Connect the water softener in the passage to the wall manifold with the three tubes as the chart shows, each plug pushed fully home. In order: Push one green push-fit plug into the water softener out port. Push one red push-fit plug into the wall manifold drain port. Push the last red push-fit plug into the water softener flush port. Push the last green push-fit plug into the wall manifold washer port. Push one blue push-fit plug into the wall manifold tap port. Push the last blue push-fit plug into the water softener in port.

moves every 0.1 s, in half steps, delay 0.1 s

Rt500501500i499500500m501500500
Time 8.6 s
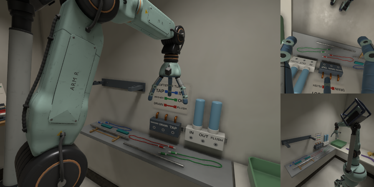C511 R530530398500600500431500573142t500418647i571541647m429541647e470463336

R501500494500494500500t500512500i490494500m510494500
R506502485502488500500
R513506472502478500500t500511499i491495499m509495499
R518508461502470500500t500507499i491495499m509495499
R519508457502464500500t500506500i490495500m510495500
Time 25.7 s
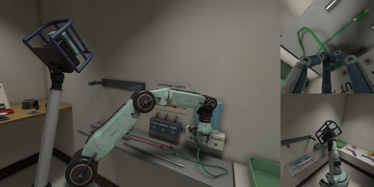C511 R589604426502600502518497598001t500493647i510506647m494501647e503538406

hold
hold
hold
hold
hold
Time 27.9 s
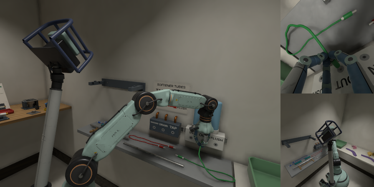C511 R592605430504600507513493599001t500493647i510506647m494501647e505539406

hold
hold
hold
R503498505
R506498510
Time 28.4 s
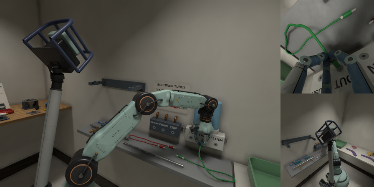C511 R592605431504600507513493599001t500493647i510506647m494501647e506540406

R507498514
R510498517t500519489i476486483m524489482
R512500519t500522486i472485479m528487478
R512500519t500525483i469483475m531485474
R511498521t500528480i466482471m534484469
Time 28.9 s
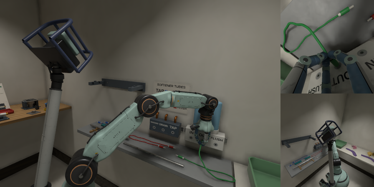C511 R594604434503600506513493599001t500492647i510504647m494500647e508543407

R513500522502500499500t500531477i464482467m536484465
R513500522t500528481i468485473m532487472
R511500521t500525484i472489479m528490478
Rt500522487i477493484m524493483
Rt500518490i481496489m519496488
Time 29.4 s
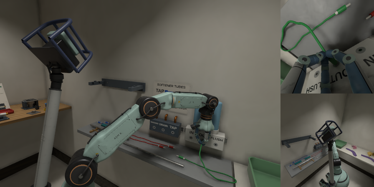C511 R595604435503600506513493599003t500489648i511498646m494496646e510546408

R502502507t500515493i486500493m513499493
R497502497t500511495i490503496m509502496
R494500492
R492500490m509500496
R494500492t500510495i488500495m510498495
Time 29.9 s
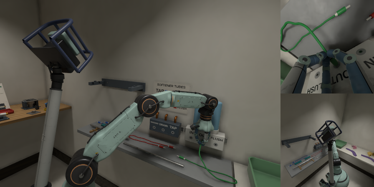C511 R594604434504600507513492599002t500491648i512501647m494501647e508543407

R497498495t500510495i487498494m511496494
Ri486496493m512494493
Rt500510495i486495493m513494492
Rt500511494i485495492m514493491
Ri484494491m515492490
Rt500513493i483493490m516492489
R500500498i482493490m517491489
Rt500514492i481492489m518490488
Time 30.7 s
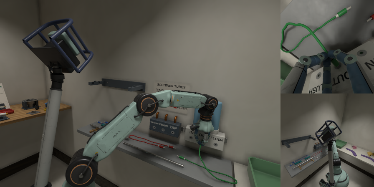C511 R593604433504600507513492599001t500493647i511503647m494502647e507542407

Rt500514491i480491487m519490487
Rt500515491i479491487m520489486
hold
R498498500t500513493i481492488m517490488
R497498497t500504497i489496494m508496494
R497500495500498498500t500495499i498501498m497502498
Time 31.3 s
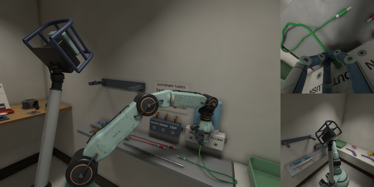C511 R593604433504600507513492599000t500494646i511504647m495503647e507542407

R497500495503494495500t500492501i502503500m493504500
R497502495508492494500t500491501i502503499m493504500
R499508498508490494500t500493501
R500514500505492495500t500498500i501501500
R501514502m500501500
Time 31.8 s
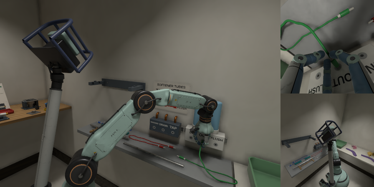C511 R593605432508599512506487599014t500484647i513507646m487507646e504538405

R501508502
hold
Rt500505500i496498500m503499501
hold
Rt500505500i495498500m504499500
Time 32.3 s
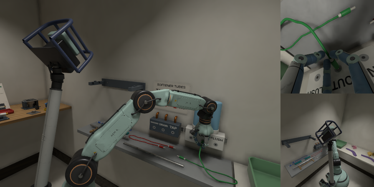C511 R593607432508599513506486599011t500487647i512507647m488506647e503538405

R500502500t500506500i495497500m505498500
Ri494497499m506498499
Rt500507499i498499499
Rt500503498m507497499
Rt500503498m507498499
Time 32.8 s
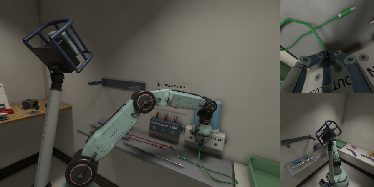C511 R593607432508599513506486599006t500490649i511507648m491504648e503538405

Rm507498499
Rm508498499
Rt500514493i482490490m518492489
Rt500525484i469482476m530485474
Rt500532476i460478463m538481460
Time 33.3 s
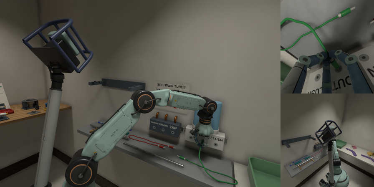C511 R593607432508599513506486599002t500492647i511506648m494501648e503538405

Rt500527482i467481472m533484470
Rt500521488i474485481m526488479
Rt500516491i480489487m521491485
hold
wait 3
R501496504
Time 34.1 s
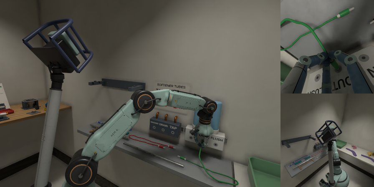C511 R593607432508599513506487599001t500493647i510506647m494501648e503538405

R504494509
R507494514t500518490i478487485m523490483
R508494517t500521487i474486481m527488479
R510496519t500524485i471484477m530486475
R513498522t500527482i468483473m533485470
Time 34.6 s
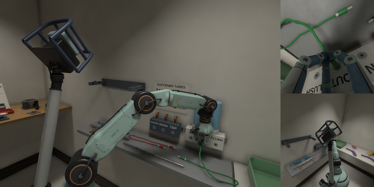C511 R594605434508599513506487599001t500492647i510505647m494500648e504539406

R512500524t500529479i465481469m536484466
R511500523t500532476i462480464m538482461
R511500521i462481465m538483462
R511500521
hold
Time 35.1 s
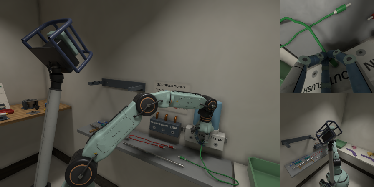C511 R595605436507599512506488599002t500491647i511502647m494498647e507542407

Ri462483465
R504500507
R497500497
R494500492
R492500490
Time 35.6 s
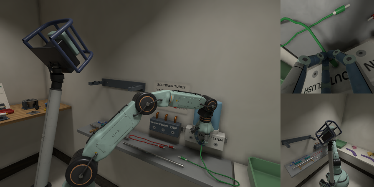C511 R594605435508599513506487599001t500491647i510502647m494498647e505540407

R494500492
hold
Rt500531477
hold
R500500500
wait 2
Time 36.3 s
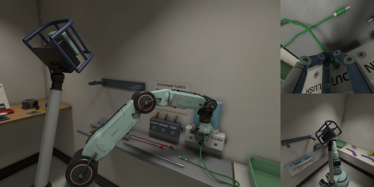C511 R594605434508599513506486599000t500493647i510504647m494500647e504539406

hold
R500500500
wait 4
R499500498t500526481i467483471m533484469
Rt500509492i484492487m515495487
R499498498t500490499i504504498m493507498
R499498498t500484501i510507500m486511500
Rt500482502i510507500m484513501
Rt500487502m488508502
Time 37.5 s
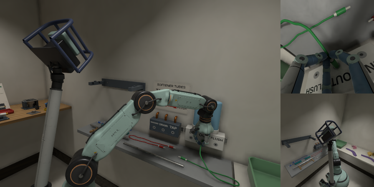C511 R593605434508599513506487599010t500487645i513507646m490504645e504539406

Rt500497500i503502500m496503500
hold
R499500498
R497500495
R496498493t500501500
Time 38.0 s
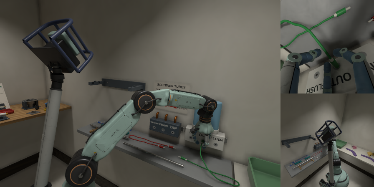C511 R593605433508599513506486599032t500476647i521512646m480512646e504538406

R494494492
R494486490
R492478490
R481474493
R465472499
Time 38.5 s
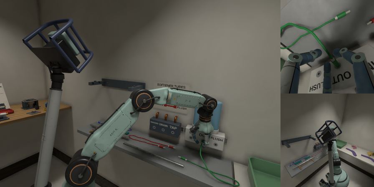C511 R592602431508599513506486599031t500477647i521512646m480512646e502536405

R444484519500506502500
R423504542498514501500
R411518556496516501500
R411520558496516501500
R410522560496518501500
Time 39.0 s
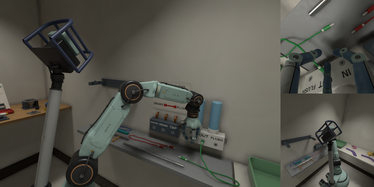C511 R575601438509599511514488598031t500477647i521512646m480512646e487527407

R410522560497518503500
R410522560497518503500
R413522558498518501500
R411522558497518503500
R411522558497518503500
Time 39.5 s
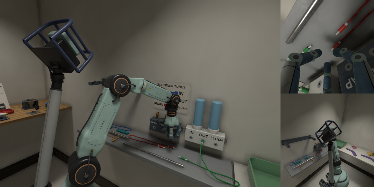C511 R551607454510599506531491595031t500477647i521512646m480512646e473521409

R418532555497516503500
R428544548497514503500
R450550535500510502500
R472552520
R490544506
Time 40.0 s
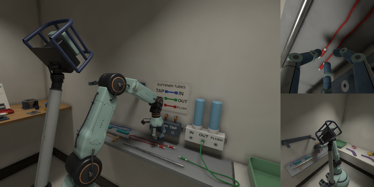C511 R530617467509600501544495590031t500477647i521512646m480512646e468520411

R500534502
R502522500
hold
hold
hold
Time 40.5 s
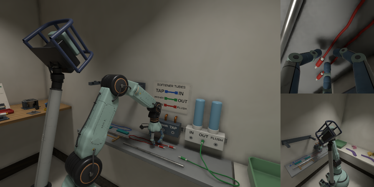C511 R529625468508600502544495590031t500477647i521512646m480512646e470521414

hold
hold
R500500502
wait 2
R502502500
R508506500
R515510498498500500500
R517514496
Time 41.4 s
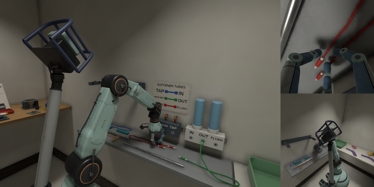C511 R530625468508600502544495590031t500477647i521512646m480512646e470522414

R516516496
R511516499
R504512499
R502510500
R500508500
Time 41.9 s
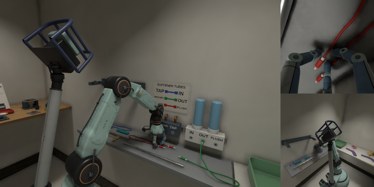C511 R533629468509600501544495590031t500477647i521512646m480512646e473524416

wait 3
Rt500504500i496498500m503498500
hold
Rt500504500m503498500
R502504500t500504500i496498500m504498500
Rt500504500i497498500
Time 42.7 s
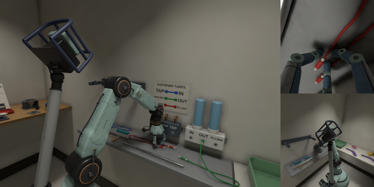C511 R533630467509600501544495590024t500481646i517510646m482510646e473524416

Rt500504500i497498500m504498500
R500504500t500504500i497498500m504498500
Rt500504500i497498500m504497500
Ri497498500m504497500
Rt500504500i496498500m504497500
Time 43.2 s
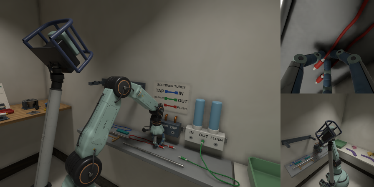C511 R533630467509600501544495590014t500486646i513508646m487508646e473524416

Rt500504500i496497500m504497500
Rt500505500i496497500m504497500
Rt500506499i495497499m505496499
Rt500501499i494496499m506496499
Ri493496499m507495499
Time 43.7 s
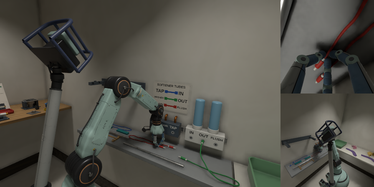C511 R533629467509600501544495590009t500488648i512507648m490507648e473524416

Ri493496499
Ri493496499m507494498
Ri493496499
Ri493495499
Rt500507497i493495496m507494495
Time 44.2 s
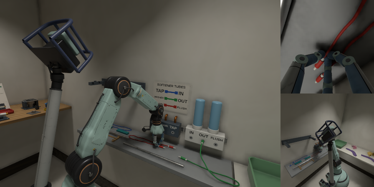C511 R533629468509600501544495590004t500486648i507505648m495505649e473524416

Rt500512494i487492491m514490490
Rt500517491i482489486m520487485
Rt500517491i481488486m521487485
Rt500517492
hold
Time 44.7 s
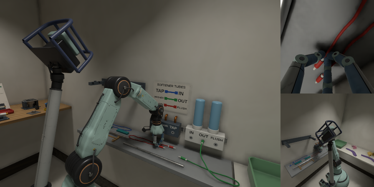C511 R533629468509600501544495590002t500486647i506504648m495504648e473524416

hold
hold
hold
hold
R500492498t500519490i478486483m524485482
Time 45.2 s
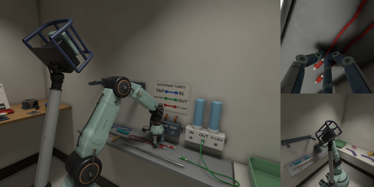C511 R533629468509600501544495590002t500487647i506504648m496504648e473524416

R499478498t500528482i468481470m534479468
R497460497t500530480i466480467m536478465
R495448495t500524486i471483476m530482474
R496430493t500518490i478487484m523486482
R494412490t500517491i479488485m521486484
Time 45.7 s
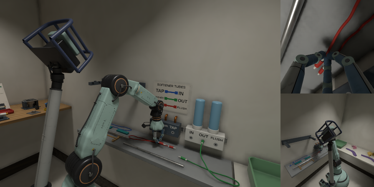C511 R533620466509600501544495590001t500487647i506504648m496503648e470521413

R495398488498502500500t500519490i478487483m523485482
R495396486t500522487i474484479m527483477
R505394479t500525485i471483475m530481473
R518402470500498500500t500528483i468481471m533480469
R530422462500486500500t500530480i465479466m536478464
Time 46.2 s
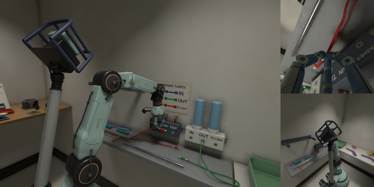C511 R533592462509600501544495590001t500487647i506504648m496504648e463517406

R539446460498474501500t500532477i463478461m538477459
R546464458498468501500
R551476455498464501500i463478462
R551484455498462501500t500532478
R555486456498462500500
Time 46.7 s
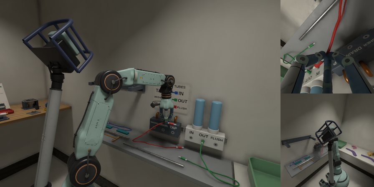C511 R544580451508600503519496598000t500488647i506504647m496503648e465517404

R555488456498462500500
R555490456498462500500
R552494458498462500500
R555494456498462500500
R555496454498462500500
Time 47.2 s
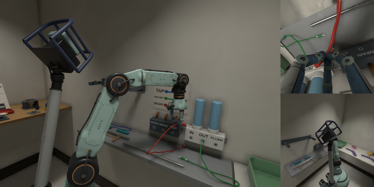C511 R559577439506600504483497598000t500488647i506504647m496503648e473520405

R555498454498462500500
R553498456496462499500
R555498456497462497500
R555500456499462498500
R555502456498462500500
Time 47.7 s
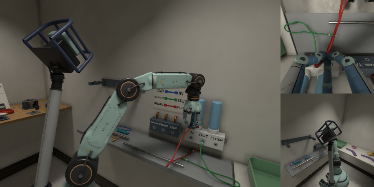C511 R573576427505600505449499586000t500488647i505504647m496503648e485525404

R555502456498462500500
R554504458498464500500
R556510461498462500500
R558524467498464500500
R561548480500478498500
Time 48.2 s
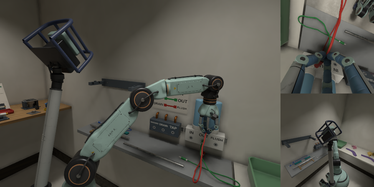C511 R588578416503600505422499563000t500488647i505504647m496503648e501534400

R560570493500490498500
R547582508t500530480i466479466m536479463
R535584523t500524485i471482475m531482473
R522572526t500522487i474483478m529483476
R515554520t500525484i470481473m532481471
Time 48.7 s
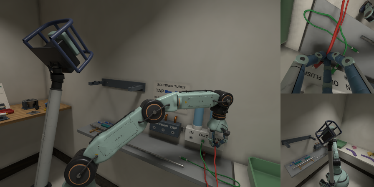C511 R601597417503600506417500556000t500488647i505504647m496503648e514547399

R511536513t500528482i467480469m535479466
R508526510t500523486i473483476m529482474
R502514507t500517491i480487485m522486483
R500504502m522487483
hold
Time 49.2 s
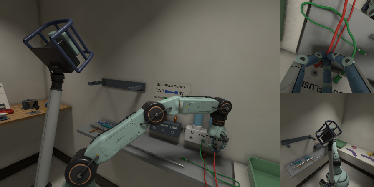C511 R603605420504600506418500557000t500488647i505504647m496503648e516550401

hold
hold
hold
hold
R497490495500498500500
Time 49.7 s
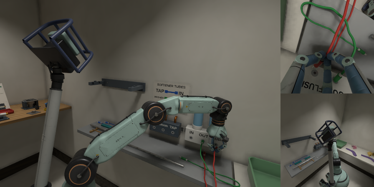C511 R603605420504600506418500557001t500487647i505504647m495503648e516550401

R494480492
R491468487500496498500
R489458485502494499500
R481438479502490499500
R473424475503488497500
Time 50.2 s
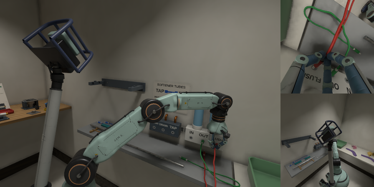C511 R601597417505600507415500553001t500487647i505504647m495503648e514547400

R457420483503486497500
R440424493502484499500
R425442512502484499500t500519490i478486484m524485482
R416462528500484498500t500522487i475484479m527483477
R411480541500486500500t500525485i472482475m531482473
